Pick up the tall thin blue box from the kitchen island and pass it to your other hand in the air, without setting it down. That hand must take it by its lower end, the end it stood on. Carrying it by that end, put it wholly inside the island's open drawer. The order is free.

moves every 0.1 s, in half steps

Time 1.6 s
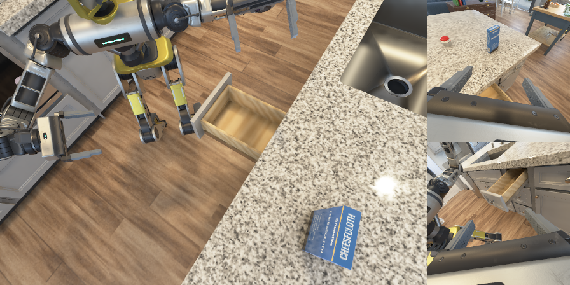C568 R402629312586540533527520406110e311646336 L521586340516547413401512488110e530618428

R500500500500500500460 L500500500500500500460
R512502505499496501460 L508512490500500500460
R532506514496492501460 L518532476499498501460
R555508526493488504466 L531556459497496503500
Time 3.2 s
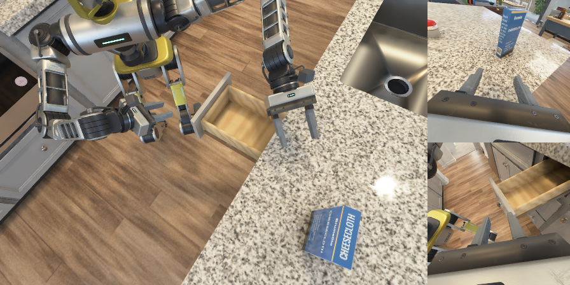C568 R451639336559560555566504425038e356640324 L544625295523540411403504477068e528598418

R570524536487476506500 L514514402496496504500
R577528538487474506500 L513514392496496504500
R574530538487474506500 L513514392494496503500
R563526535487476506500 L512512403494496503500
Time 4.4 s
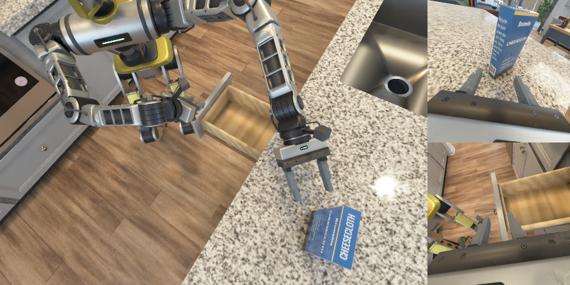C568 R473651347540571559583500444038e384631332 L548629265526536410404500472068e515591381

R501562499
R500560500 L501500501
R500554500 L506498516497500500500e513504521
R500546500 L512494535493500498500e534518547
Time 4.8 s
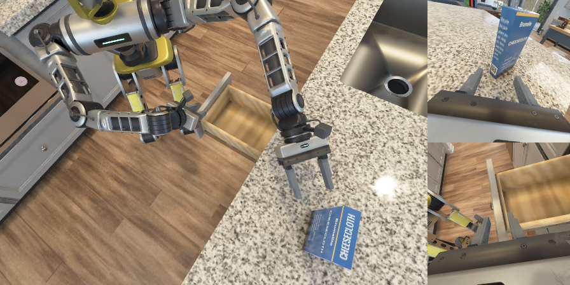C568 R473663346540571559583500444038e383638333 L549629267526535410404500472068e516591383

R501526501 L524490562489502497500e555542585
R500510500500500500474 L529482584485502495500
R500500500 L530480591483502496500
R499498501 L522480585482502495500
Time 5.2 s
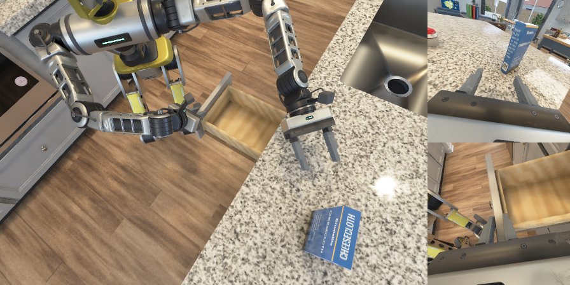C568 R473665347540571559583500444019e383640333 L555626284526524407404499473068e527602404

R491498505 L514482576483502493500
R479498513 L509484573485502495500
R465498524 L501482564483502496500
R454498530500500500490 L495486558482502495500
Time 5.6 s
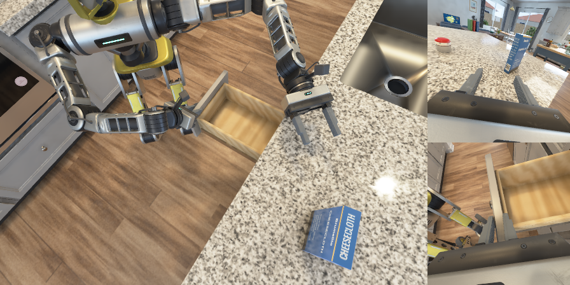C568 R468665350540571559583500444019e378642332 L557622299526512404403499474068e530615422

R446498535 L490486552482502495500
R441498539 L483486547483502496500
R440498541 L477486540483502496500
R443498538 L471490534485502495500e486568532
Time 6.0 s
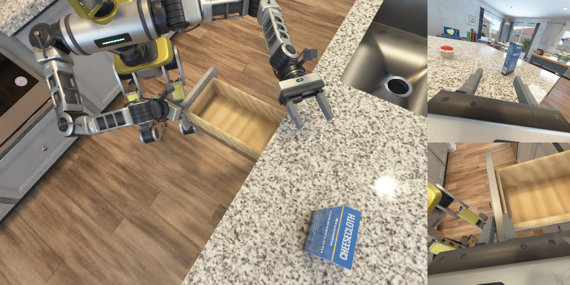C568 R456665358540571559583500444019e366647329 L553620309525499403403500475068e529626432

R447498537 L463490528485502495500e483576523
R451498533 L456490520483504496500e481574512
R463498525 L465494512486502496500
R475498517 L476496506490502498500
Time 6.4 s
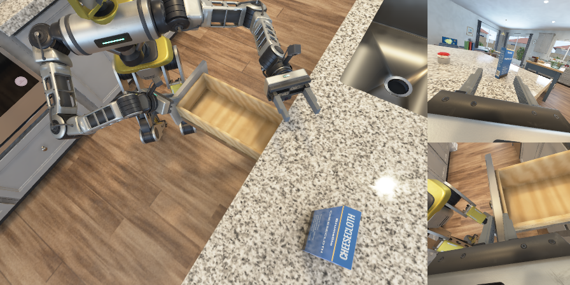C568 R447665364540571559583500444019e357650328 L545618313523488404403500476068e525641436

L489498502
R496498504
L500500500
hold
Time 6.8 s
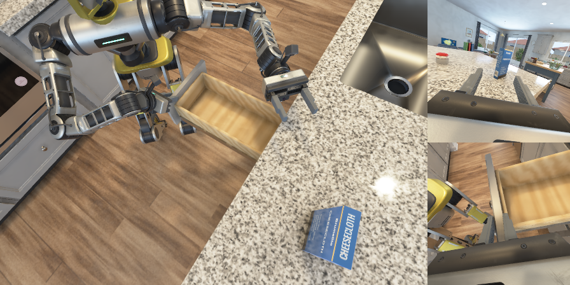C568 R446665365540571559583500444019e356650328 L544618313523487404403500477068e524643436

R500498500500500500527
hold
hold
R500502500 L500500500
R500498500 L499500499
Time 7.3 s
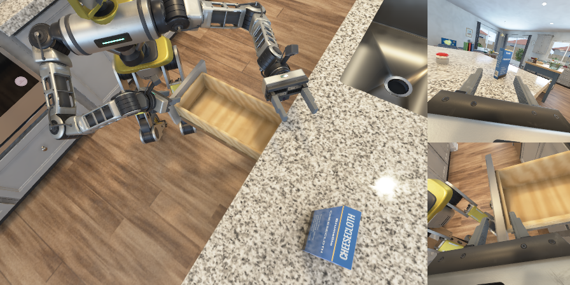C568 R446665365540571559583500444046e356650328 L544618313523487404403500477068e524643436

R500474500 L499502490503500500500
R500444497501502501540 L497504479506498500500e507496481
R498422491504508502540 L497510460510498502500e512490465
R495412483507514502540 L496512447514498504500e515482451
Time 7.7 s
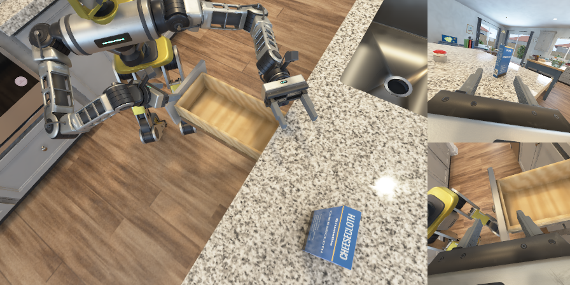C568 R445655364541570558582501442076e357645326 L544619308524491403403500476068e526641431

R493420474511520501534 L497512443515498505500e516474448
R492436470513526502500e482484492 L499514448515498505500e511478450
R491446465515530502500 L501514448517498504500e506492444
R489446464517532504500 L503516446518498505500e501504438
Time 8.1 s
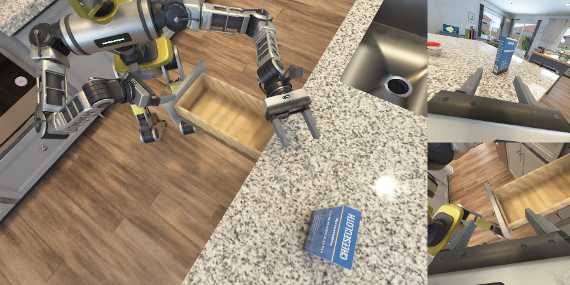C568 R443638357552565556567509427110e354640324 L544622295526505403403500474068e528638420

R489446461517534504500 L502516442518500505500
R488446460517534504500 L502516442517500504500
R488446460518534502500 L505516442517500504500
R490446458517534501500 L506516444518498505500
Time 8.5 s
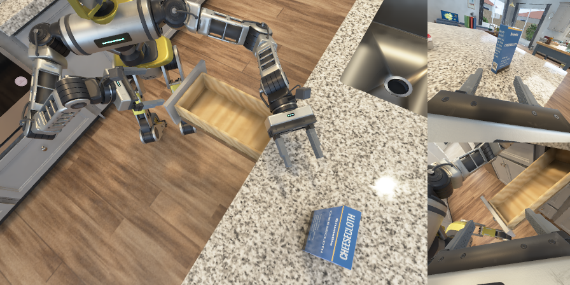C568 R441627348564560549547521414110e347636323 L545625283526518405403500474068e527640405

R490448458515532502500 L509514444517498507500
R488448460517532504500 L509514444515498505500e483490430
R488446460517534504500 L510514445517498504500e481482434
R488446460517534504500 L513512448517498504500
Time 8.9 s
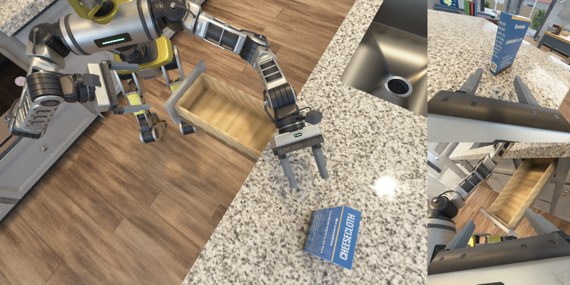C568 R438615340573556539524533409110e342630322 L547628271526530408404500473068e523638390

R489452464515530502500 L512512457514500504500
R492462470513524502500 L509510471508500503500
R494474481507516502500 L505504485504498502500
hold
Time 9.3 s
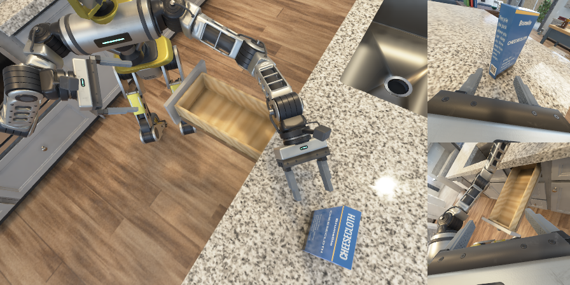C568 R437608334578554532509540409110e339625321 L548630265526536410404500472068e519635380

hold
hold
hold
L505508482500500500496
L511516461
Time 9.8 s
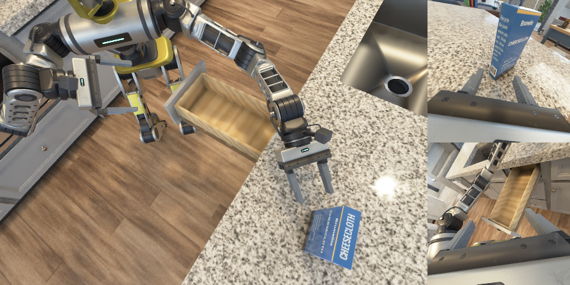C568 R437608334578554532509540409110e339624321 L549631262526536410404500472064e518635379

R500500497 L511522450
L514520453
R500500500 L514516455
L511514461
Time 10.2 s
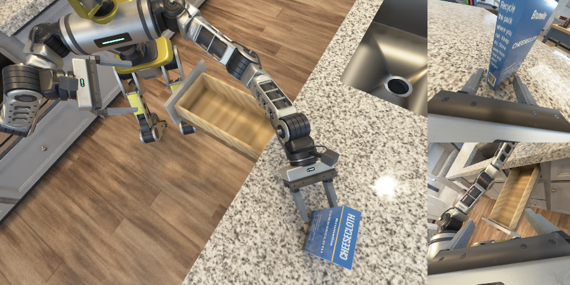C568 R437608334578554532509540409110e339624321 L552635252526536410404500472064e511632368

L509510471
L507508481
hold
hold
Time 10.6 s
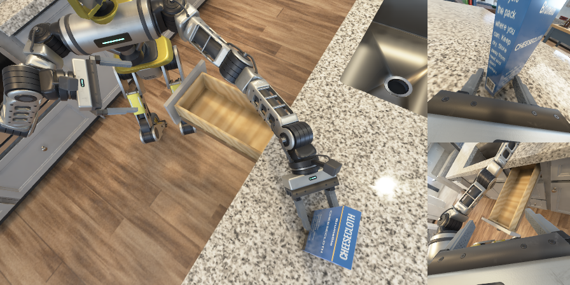C568 R437608334578554532509540409110e339624321 L553637249526536410404500472064e506627362

hold
L501500499500500500496
hold
hold
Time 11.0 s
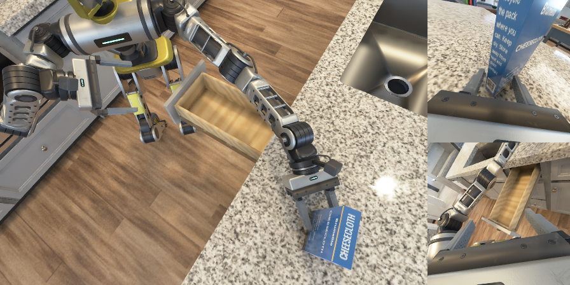C568 R437608334578554532509540409110e339624321 L553636249526536410404500472060e505627361

L499500501500500500496
hold
L500502500500500500496
hold
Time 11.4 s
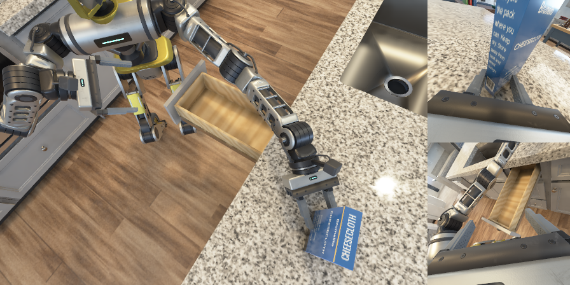C568 R437608334578554532509540409110e339624321 L553637249526536410404500472052e506627362

L500500500500500500496
hold
L500500500500500500496
hold
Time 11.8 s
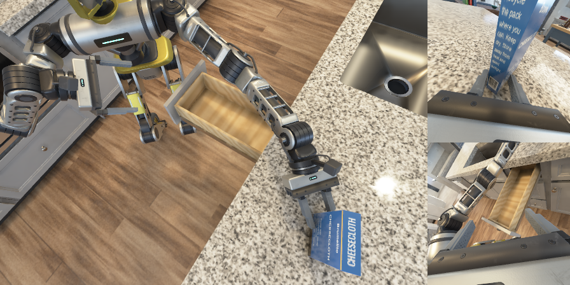C568 R437608334578554532509540409110e339624321 L553637249526536410404500472044e506627362

L500500500500500500496
hold
L500500500500500500496
hold
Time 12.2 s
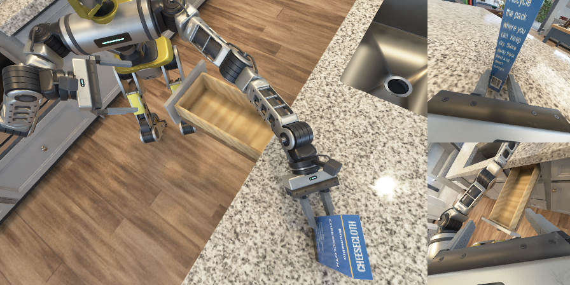C568 R437608334578554532509540409110e339624321 L553637249526536410404500472036e506627362

L500500500500500500496
hold
L500500500500500500496
hold
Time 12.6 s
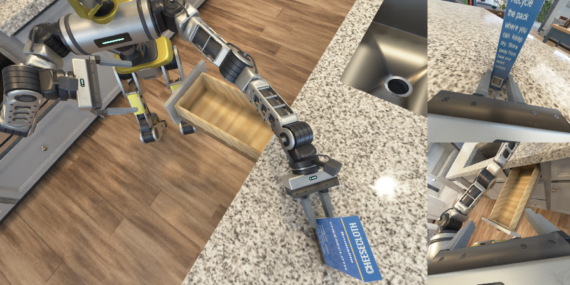C568 R437608334578554532509540409110e339624321 L553636249526536410404500472032e506627362

L500500500500500500496
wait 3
L500500500500500500496
hold
hold
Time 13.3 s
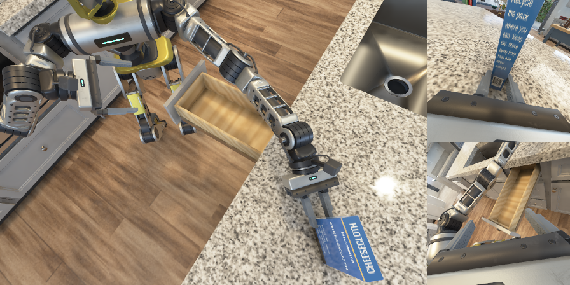C568 R437608334578554532509540409110e339624321 L553636249526536410404500472031e506627362

L497500505500496500500
L491502511500494500500
L485502519500490500500
L477502526501488501500
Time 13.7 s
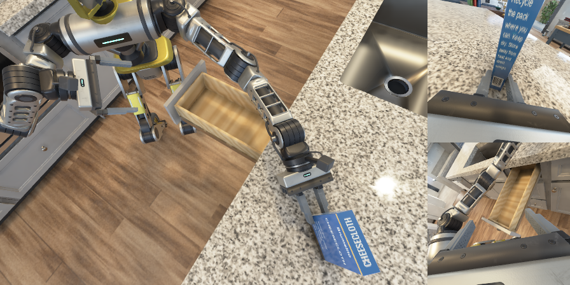C568 R437608334578554532509540409110e339624321 L550637252531536412406500467030e509631366

L473502530501484501500
L471502534500482500500
L470502535500482500500
L473502535501482501500
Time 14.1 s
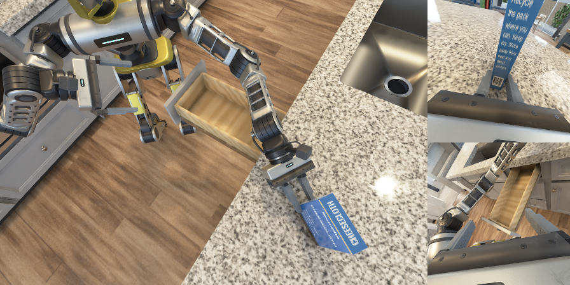C568 R437608334578554532509540409110e339624321 L544636259542536417411500455030e514638373

L476502530501484501496
L480502523500488500500
L488502511
L497502503500498500518
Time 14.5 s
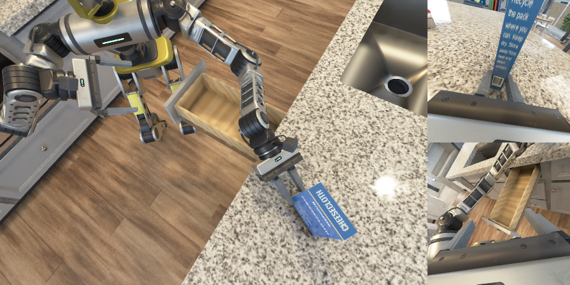C568 R437608334578554532509540409110e339625321 L541636263548536420414501449030e515640376

hold
hold
hold
hold
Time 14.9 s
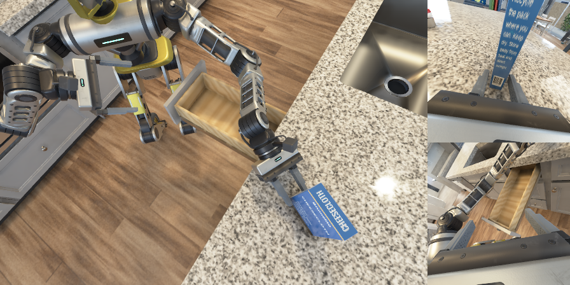C568 R437608334578554532509540409110e339624321 L541637263548536420414501448041e515640376

hold
hold
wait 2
L503482495507502505500
L506464489514502509500
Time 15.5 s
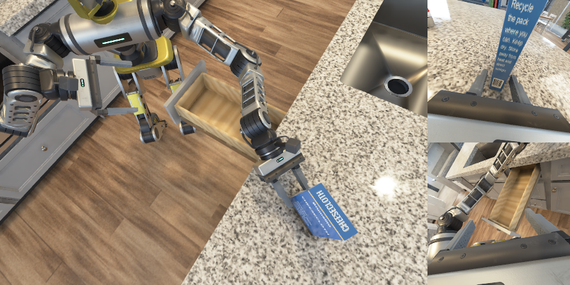C568 R437608334578554532509540409110e339624321 L542634263547540421414500449048e514639375

L506450486516504509500
L506450486518504511500
L506450486518504511500
L506450486519504510500
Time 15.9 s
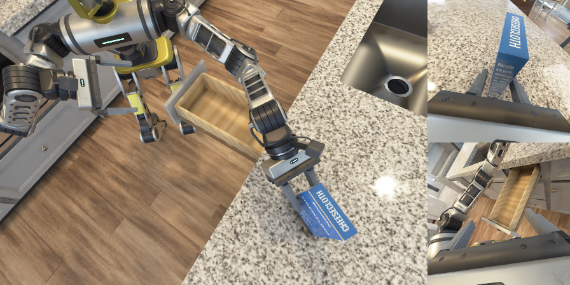C568 R437608334578554532509540409110e339624321 L543624260541553426412500452048e510627366

L506454489516504509500
L505460490514504509500
L503478495510502505500
hold
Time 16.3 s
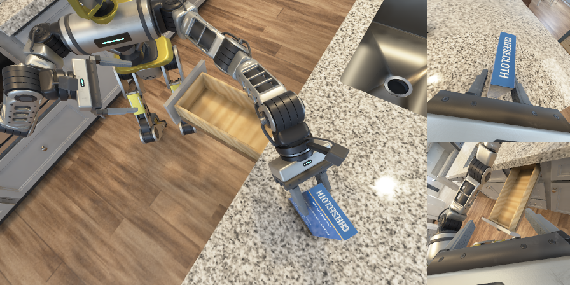C568 R437608334578554532509540409110e339624321 L544617258536562430411500454048e502613359

hold
L501500501500500500497
hold
hold
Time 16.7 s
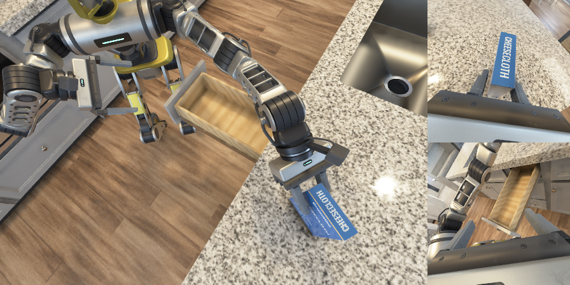C568 R437608334578554532509540409110e339624321 L544617258536562430411500454045e502613359

L501500499500500500497
hold
L500500500500500500497
hold
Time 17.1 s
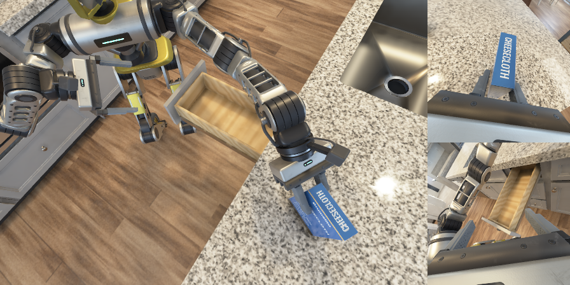C568 R437608334578554532509540409110e339624321 L544617258536562430411500454039e502612358

L500502500500500500497
hold
L500500500500500500497
hold
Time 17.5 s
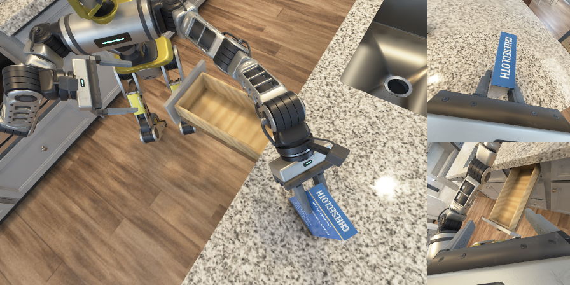C568 R437608334578554532509540409110e339624321 L544617258536562430411500454033e502613358

L500500500500500500497
L500500500
L500500500500500500497
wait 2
L499496501
L494476508499500501500
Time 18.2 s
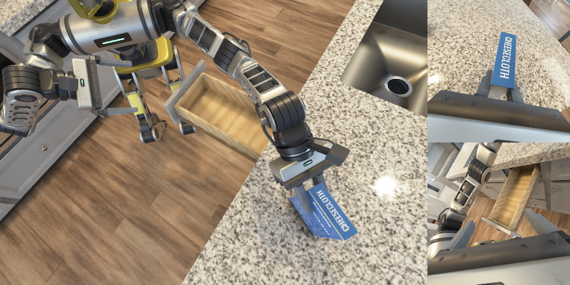C568 R437608334578554532509540409110e339624321 L544617258536562430411500454030e502613359

L486456518498500504500
L464456538499500514500
L440468556500500524500
L427484568500502530500
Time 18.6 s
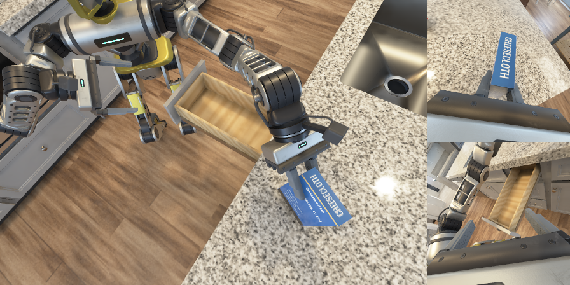C568 R437608334578554532509540409110e339624321 L536609265530565430412491454030e507614363

L420492572501502534500
L417498572501502537500
L415500570501502537500
L415502570501504537500
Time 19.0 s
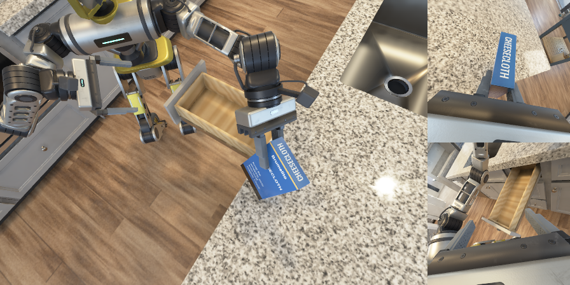C568 R437608334578554532509540409110e339625321 L519608281513570429416469455030e514621370

L417502572499504538500
L419502575501502540500
L424502577502502538500e522524537
L428504581501504537500e527524548
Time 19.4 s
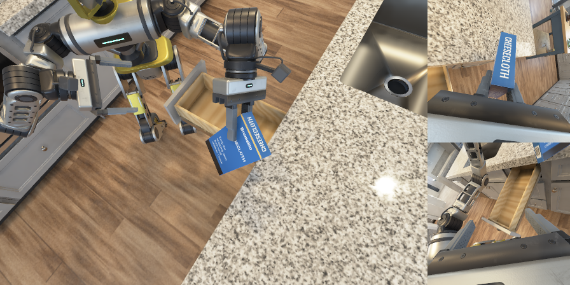C568 R437608334578554532509540409110e339625321 L502608296492570429427448457030e518628377

L433506584501504537500e533520564
L436508587502502538500e532518568
L438508590502502538500e526524568
L440508592502504538500e519532566
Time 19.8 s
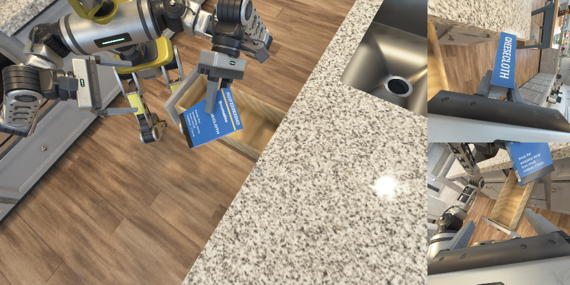C568 R437608334578554532509540409110e339625321 L489609315473565429443430458030e525632390

L441506590499504538500e513534566
L441506590499504538500e508538566
L443506586501504537500e500544554
L451504574501502531500e493546534
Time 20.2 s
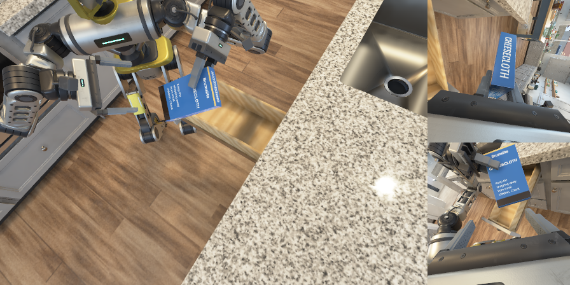C568 R437608334578554532509540409110e339625321 L476610334455555429462417459030e526640404

L461504559501502526500
L478502533
hold
L499500501
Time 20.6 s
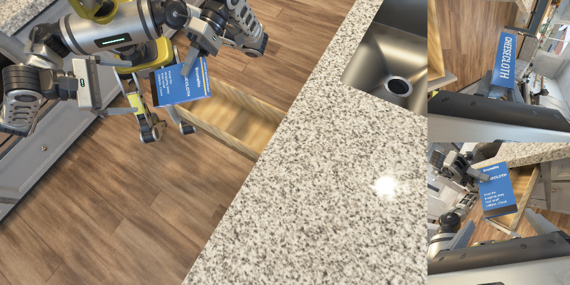C568 R437608334578554532509540409110e339625321 L471611342449550430471413459030e525646406

hold
R504502502
R518514508
R533526513
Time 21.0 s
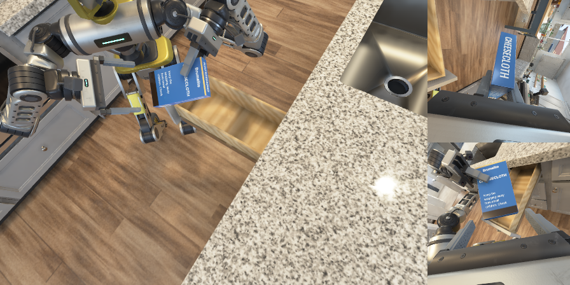C568 R439610335578554532509540409110e340625321 L471611342449550430471413459030e525646406

R539530516499498499500
R539526516
R537526515
R536526513
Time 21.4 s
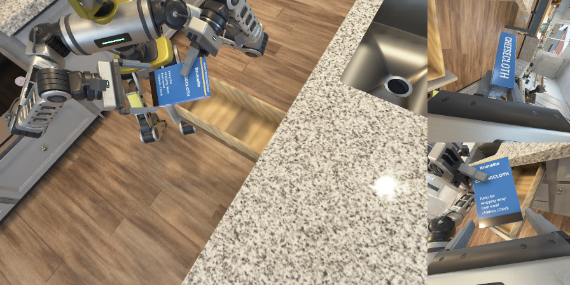C568 R447616338578554532510539409110e345627321 L471611342449550430471413459030e525646406

R533524513
R529520511
R518512508
hold
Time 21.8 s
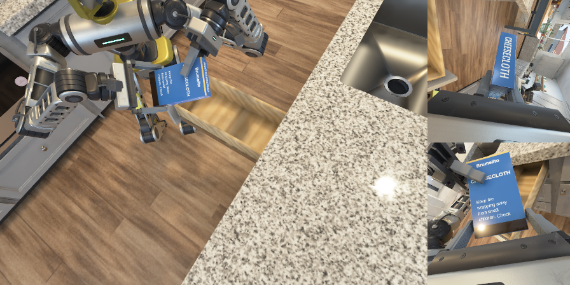C568 R452619340578554532510539409110e349629321 L471611342449550430471413459030e525646406

hold
R500500500500500500497
hold
R500500500500500500497
hold
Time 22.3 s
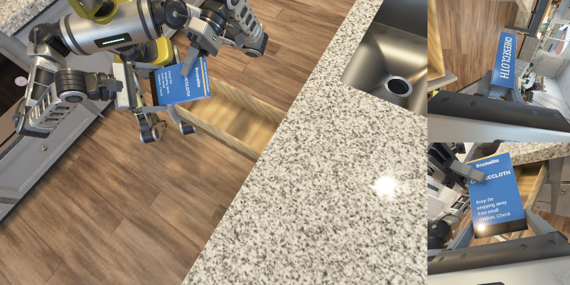C568 R452619340578554532510540409104e349629321 L471611342449550430471413459030e525646406

R499500501500500500497
hold
R500500500501500499497
hold
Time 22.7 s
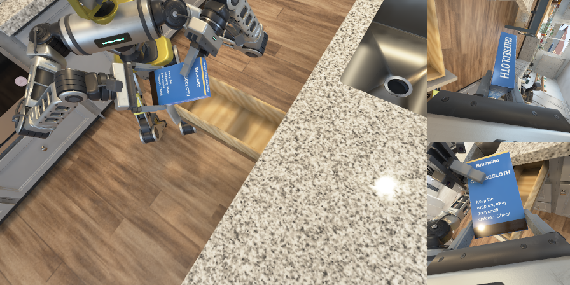C568 R452620340578554532510540409100e349629321 L471611342449550430471414459030e525646406

R500498500500500500500
L500500500499500501500
hold
hold
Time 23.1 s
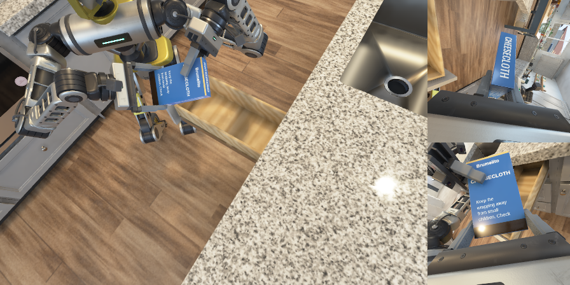C568 R452619340578554532510540409100e349629321 L471611342448550430472413459030e525647406

hold
L500500500500500500530
hold
hold
